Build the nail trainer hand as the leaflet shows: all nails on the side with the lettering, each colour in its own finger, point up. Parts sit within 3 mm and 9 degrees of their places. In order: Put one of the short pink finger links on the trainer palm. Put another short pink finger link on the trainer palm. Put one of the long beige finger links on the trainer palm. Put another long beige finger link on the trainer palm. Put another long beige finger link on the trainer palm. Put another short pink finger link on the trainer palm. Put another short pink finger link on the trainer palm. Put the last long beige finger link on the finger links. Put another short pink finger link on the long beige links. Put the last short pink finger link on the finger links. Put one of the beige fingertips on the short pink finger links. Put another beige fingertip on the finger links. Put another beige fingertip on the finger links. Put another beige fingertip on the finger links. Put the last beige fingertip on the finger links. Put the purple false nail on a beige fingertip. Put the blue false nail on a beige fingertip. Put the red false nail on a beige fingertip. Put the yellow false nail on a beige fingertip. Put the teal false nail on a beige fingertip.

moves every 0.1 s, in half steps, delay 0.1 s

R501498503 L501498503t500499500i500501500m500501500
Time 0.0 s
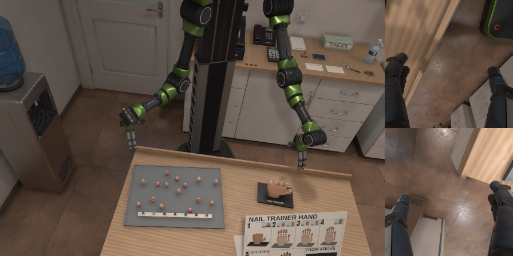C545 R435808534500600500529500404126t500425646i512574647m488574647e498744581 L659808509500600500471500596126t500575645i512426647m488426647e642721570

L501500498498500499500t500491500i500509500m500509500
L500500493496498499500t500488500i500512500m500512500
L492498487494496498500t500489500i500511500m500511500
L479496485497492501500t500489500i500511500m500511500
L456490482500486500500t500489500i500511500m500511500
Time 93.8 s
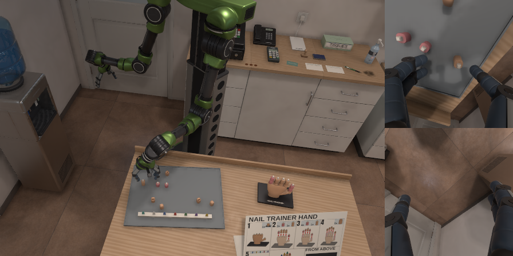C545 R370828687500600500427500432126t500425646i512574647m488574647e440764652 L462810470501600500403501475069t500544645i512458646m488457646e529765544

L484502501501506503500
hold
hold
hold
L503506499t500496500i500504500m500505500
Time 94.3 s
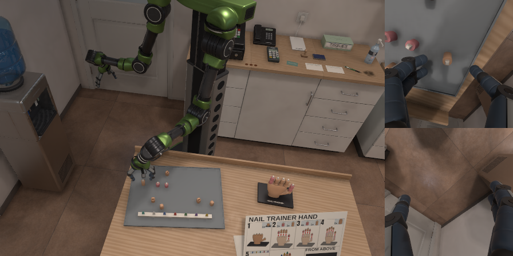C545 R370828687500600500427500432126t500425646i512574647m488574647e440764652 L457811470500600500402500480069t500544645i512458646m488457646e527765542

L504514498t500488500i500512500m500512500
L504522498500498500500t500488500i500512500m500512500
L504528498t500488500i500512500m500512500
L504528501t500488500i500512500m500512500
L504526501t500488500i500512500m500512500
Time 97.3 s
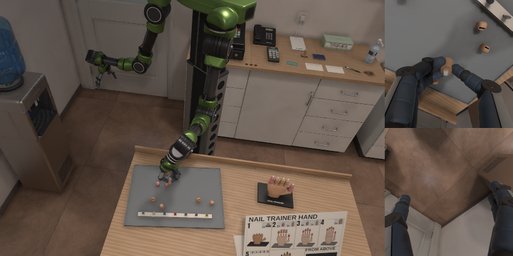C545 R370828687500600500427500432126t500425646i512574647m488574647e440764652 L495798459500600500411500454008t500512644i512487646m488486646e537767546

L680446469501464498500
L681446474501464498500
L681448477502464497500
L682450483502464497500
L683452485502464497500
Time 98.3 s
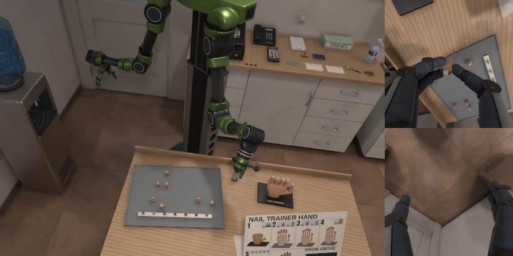C545 R371828687500600500427500432126t500425646i512574647m488574647e440764652 L574779452501600502448502415008t500512644i512487646m488486646e553764537

L678494509501466498500
L668496510501468498500
L656498513501470498500
L638500515502472497500
L618500516499476497500
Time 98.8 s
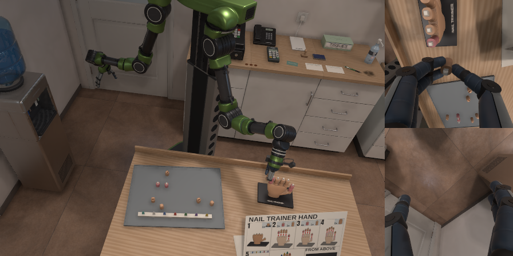C545 R371828687500600500427500432126t500425646i512574647m488574647e440764652 L610779455500600503471503404008t500512644i512487646m488486646e567760532

L593500516499482497500
L571498517499488497500
L547498513501492498500
L529498510
L515500506500496500500
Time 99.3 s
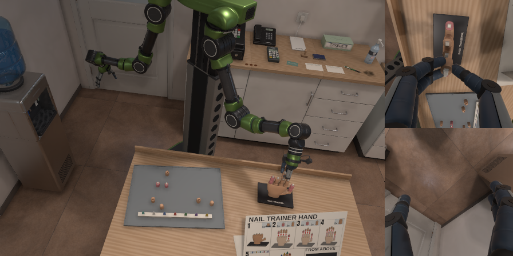C545 R371828687500600500427500432126t500425646i512574647m488574647e440764652 L628779458501600504482504402008t500512644i512487646m488486646e575756530

hold
L503498502t500487495i500513495m500514495
hold
hold
hold
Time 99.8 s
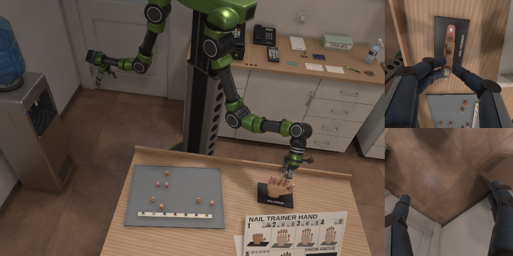C545 R371828687500600500427500432126t500425646i512574647m488574647e440764652 L629779459500600504483504401008t500512644i512487646m488486646e576756530

Li500511496m500512495
Lt500488495
L498498503i500510496m500511495
hold
Lt500489495
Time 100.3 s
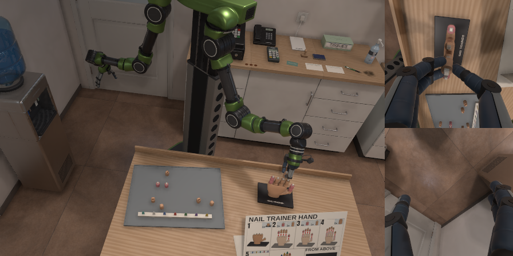C545 R371828687500600500427500432126t500425646i512574647m488574647e440764652 L629779459501600504483504401009t500513644i512487646m488486646e576756530

hold
L502500501
hold
Lt500487495i500511496
L503500502503498499500
L503502502506496499500
L502506501506496499500
L502512501
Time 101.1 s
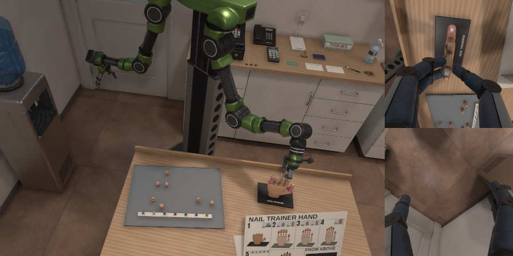C545 R371828687500600500427500432126t500425646i512574647m488574647e440764652 L629779459501600505484505401009t500513644i512487646m488486646e576756530

L502516501503498499500
L501518503
L501518503t500489496i500510496
L501518503
L501516503
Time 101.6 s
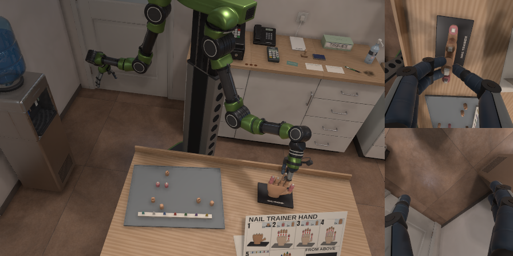C545 R371828687500600500427500432126t500425646i512574647m488574647e440764652 L629782459501600508486508401009t500513644i512487646m488486646e575756530

L501510503
hold
hold
Lt500494498i500505498m500505498
L502500501t500499500i500501500m500501500
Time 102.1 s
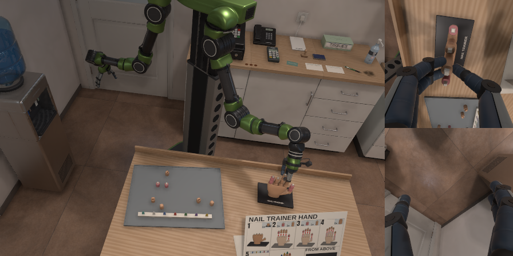C545 R371828687500600500427500432126t500425646i512574647m488574647e440764652 L629784459501600507486507401009t500513645i512487646m488487645e575757530

Lt500502500i500499500m500499500
L502496501t500503500i500497500m500498500
L501486503t500504500i500496500m500496500
L499474502t500509500i500491500m500491500
L496468502t500517500i500483500m500483500
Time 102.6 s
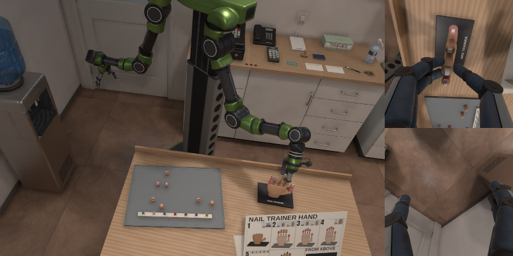C545 R371828687500600500427500432126t500425646i512574647m488574647e440764652 L629783459501600508486508401015t500516645i512484646m488484646e575756530

L492468502t500523500i500477500m500477500
L481482504500502500500t500520500i500480500m500481500
L465496505500504500500i500487500m500488500
L442510506497508501500
L418518509497510501500
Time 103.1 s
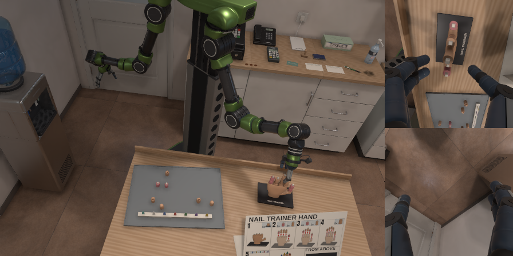C545 R371828687500600500427500432126t500425646i512574647m488574647e440764652 L626779459501600507485508401065t500542645i512460646m488459646e574757530

L393524511497514501500
L370530512499516502500
L350534513499518502500
L337538514499520502500
L329540515499522502500
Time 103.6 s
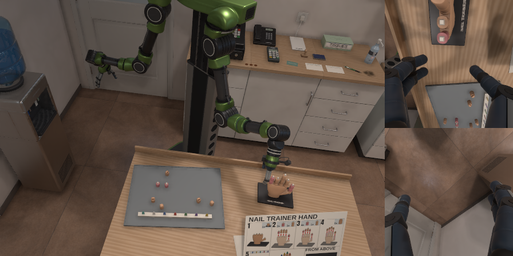C545 R371828687500600500427500432126t500425646i512574647m488574647e440764652 L602784460502600506475506403069t500544645i512457646m488458646e561763538

L325542518499522502500
L323542516498522503500
L323542516498522503500
L323540516498522503500
L323542516498522503500
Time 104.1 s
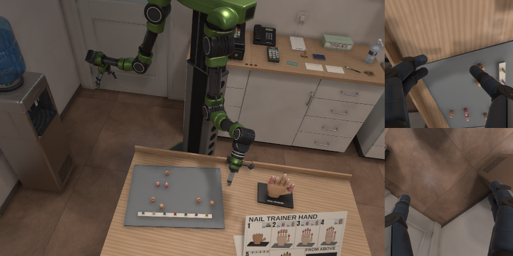C545 R370828687500600500427500432126t500425646i512574647m488574647e440764652 L563793463503600504459505409069t500544645i512457646m488458646e546768553

L324542515498522503500
L324542515497522505500
L324542515497520505500
L324542515497520505500
L328542513498520503500
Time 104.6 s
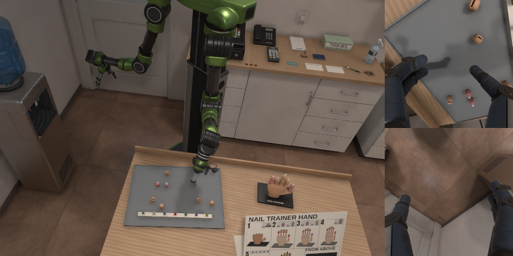C545 R370828687500600500427500432126t500425646i512574647m488574647e440764652 L524802465502600502445503417069t500544645i512457646m488458646e543769561

L336538513498520503500
L352534510498518503500
L369530509498516503500
L395524508499514504500
L418518506499510504500
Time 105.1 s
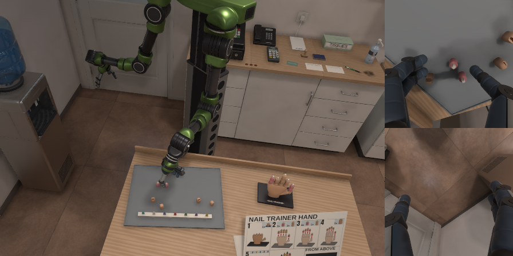C545 R370828687500600500427500432126t500425646i512574647m488574647e440764652 L490811468502600501433502425069t500544645i512457646m488458646e540768556

L444512503499508504500
L464508502
L483504500
L493502500
L500500500500500500500
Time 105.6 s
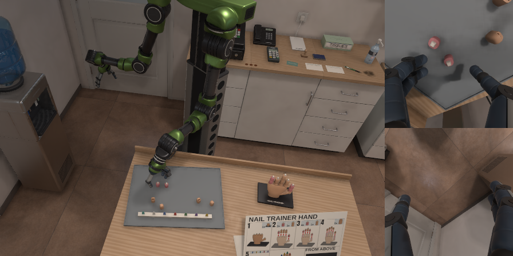C545 R370828687500600500427500432126t500425646i512574647m488574647e440764652 L477814468500600500429500429069t500544645i512457646m488458646e536768553

hold
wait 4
L504500498
hold
hold
hold
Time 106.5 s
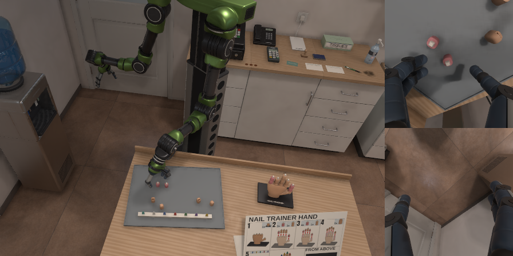C545 R370828687500600500427500432126t500425646i512574647m488574647e440764652 L477814468500600500429500429069t500544645i512457646m488458646e536768552

L502506501t500495500i500504500m500505500
L503514502t500488500i500512500m500512500
L503522502t500488500i500512500m500512500
L502528501t500488500i500512500m500512500
L503528499499498502500t500488500i500512500m500512500
L502524501t500488500i500512500m500511500
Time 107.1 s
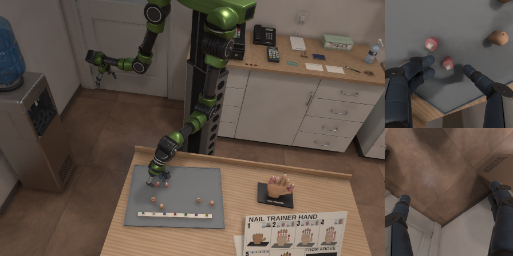C545 R370828687500600500427500432126t500425646i512574647m488574647e440764652 L477818468500600500429501429042t500530645i512470647m488471646e536768553

L503516499t500489500i500512500m500511500
L502510501t500490500i500511500m500511500
Lt500496499i500503499m500503499
Lt500498500i500503500m500502500
L503500499t500497499i500502499m500502499
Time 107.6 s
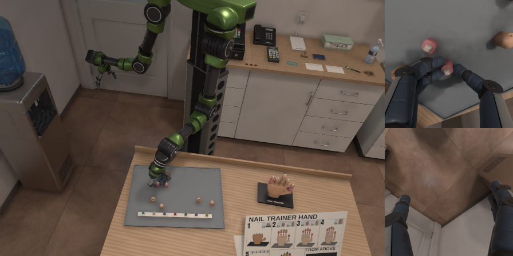C545 R370828687500600500427500432126t500425646i512574647m488574647e440764652 L477821468500600500430500429015t500516645i512484646m488484646e537768553

Lt500490497i500508498m500508498
Lt500485493i500512495m500512495
Lt500487494i500510496m500511496
Li500509497m500512496
L502496501t500492497i500506499m500511497
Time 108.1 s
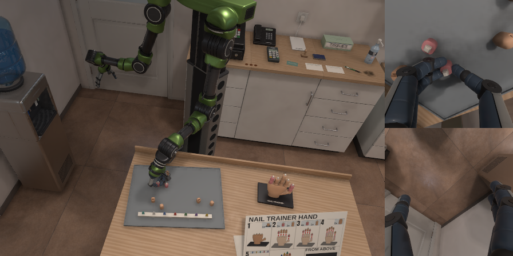C545 R370828687500600500427500432126t500425646i512574647m488574647e440764652 L477821468500600500430500429008t500512644i512488645m488485646e537768553

L502484501
L502470501i500506498m500511496
L503456499
L506448499
L516454499
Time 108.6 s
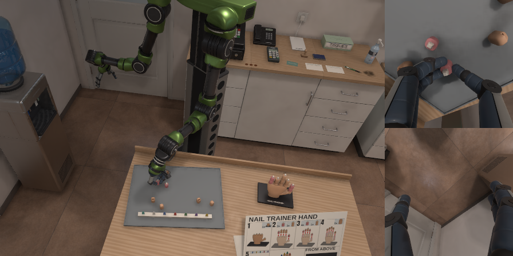C545 R370828687500600500427500432126t500425646i512574647m488574647e440764652 L477816468500600500430500429008t500512644i512489646m488485646e536768553

L526466498t500492497i500504498
L543476498
L561478496
L587474494501498498500
L608470492501496498500
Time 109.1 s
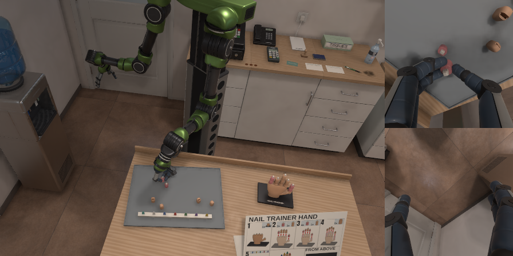C545 R370828687500600500427500432126t500425646i512574647m488574647e440764652 L485809468500600500430500429008t500513644i512489645m488485646e538768554

L632464489501494498500
L650460487t500490496i500506498m500512495
L664456487501496498500t500488495i500508497m500513494
L672454487501496498500t500487494i500509497m500515494
L677452486501494498500
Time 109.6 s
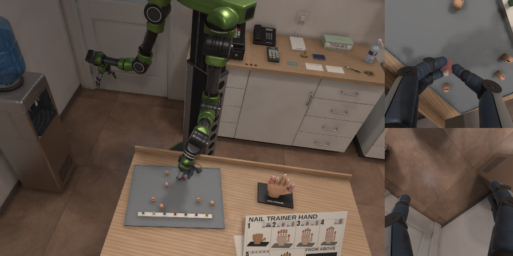C545 R370828687500600500427500432126t500425646i512574647m488574647e440764652 L515801466500600500432500426008t500512644i512489645m488486646e542768560

L680452486502494497500
L680450486502494497500
L680452486502494497500
L680450486501494498500
L683450485501494498500
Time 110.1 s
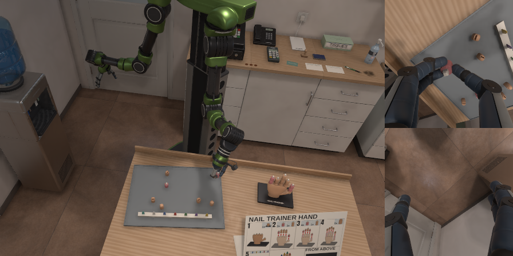C545 R370828687500600500427500432126t500425646i512574647m488574647e440764652 L553790463500600501436501423008t500512644i512489646m488486646e545768554

L683450485502494497500
L683452485
L680452486502496497500
L677452486501494498500
L672452487501494498500
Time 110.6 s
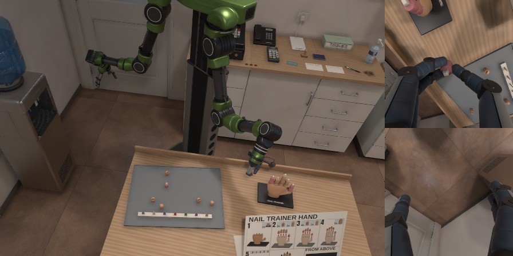C545 R371828687500600500427500432126t500425646i512574647m488574647e440764652 L593780460501600502439502421008t500512644i512489646m488486646e559764539

L661454489501494498500
L645458491
L625464492499496497500
L601470495
L578478496499496497500
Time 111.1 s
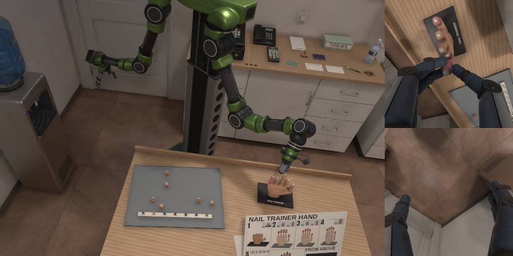C545 R371828687500600500427500432126t500425646i512574647m488574647e440764652 L625771458501600503441503419008t500512644i512489646m488486646e579754527

L554494499501498498500t500490497i500506498m500513495
L534514499t500493498i500504499m500511496
L519540501m500511495
L509556501
L503560502t500493497i500503498m500510496
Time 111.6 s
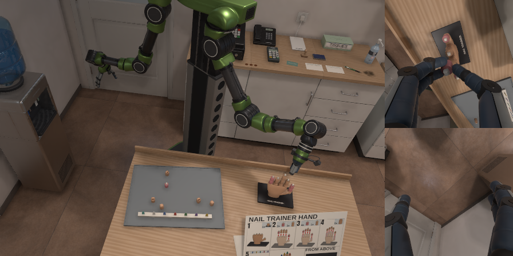C545 R371828687500600500427500432126t500425646i512574647m488574647e440764652 L635773458502600504442504418009t500513645i512489646m488486646e586749524

L501550503i500503499
L499532502i500502499m500509497
hold
Li500503499m500510496
hold
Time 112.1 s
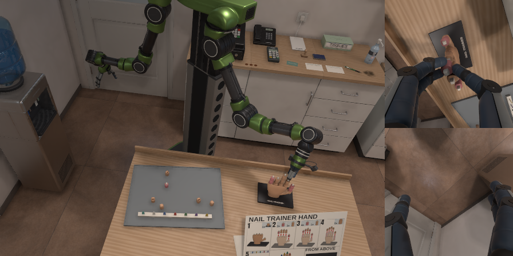C545 R371828687500600500427500432126t500425646i512574647m488574647e440764652 L635782458502600503442504418009t500513644i512488646m488486646e584751526

hold
hold
hold
L499498504
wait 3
L500500500
L500500500501502498500
L498504499501506498500
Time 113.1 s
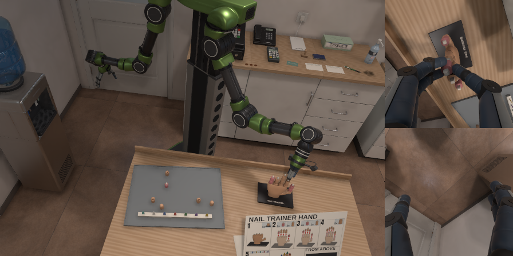C545 R371828687500600500427500432126t500425646i512574647m488574647e440764652 L635782458502600503442504418009t500513644i512488646m488486646e583751526

L498506499501508498500
L500512500501506498500
L502514501
L501518503
L501518503
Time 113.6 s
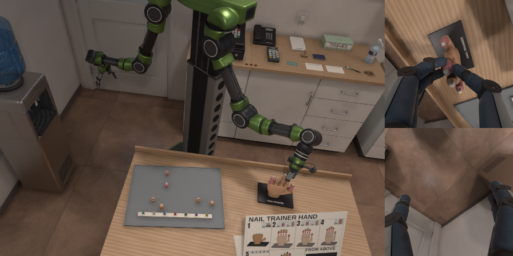C545 R371828687500600500427500432126t500425646i512574647m488574647e440764652 L635784458504600504439506421009t500513644i512488646m488486646e583751526

L499518502
L499514502
L499510502
hold
L501504503t500491496i500505498m500512495
Lt500489496i500506498m500513495
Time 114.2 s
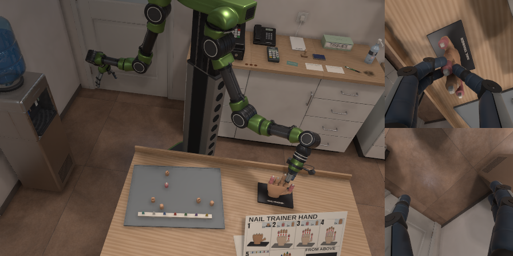C545 R371828687500600500427500432126t500425646i512574647m488574647e440764652 L634787458504600504439506421009t500513644i512489646m488486646e582752526

Lt500487495i500508497m500515494
Lt500487494m500515493
hold
Lt500490496i500506498m500512495
L501502503t500497499i500502499m500504499
L501500503t500501500i500499500m500499500
L501498503t500502500i500498500m500498500
L501494503t500503500i500497500m500497500
L502478501t500504500i500495500m500496500
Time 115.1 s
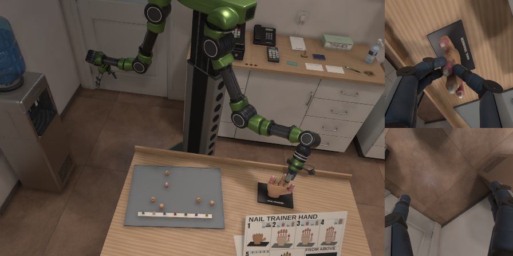C545 R371828687500600500427500432126t500425646i512574647m488574647e440764652 L634787458504600504439506421012t500515644i512488645m488484646e582752526

L501462503t500514501i500485501m500487501
L498450503t500521501i500478501m500480501
L493452507t500524501i500475501m500477501
L482466512500502500500m500485500
L468486519500504500500
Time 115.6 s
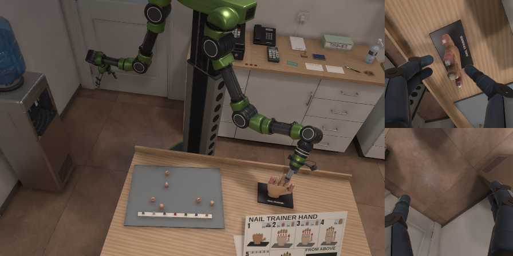C545 R371828687500600500427500432126t500425646i512574647m488574647e440764652 L634779458504600504439506421059t500538646i512463647m488462647e583751526

L445506527500508500500
L421518533499510502500m500499500
L395526539499512502500m500499500
L372530541499514502500
L352536541501516503500
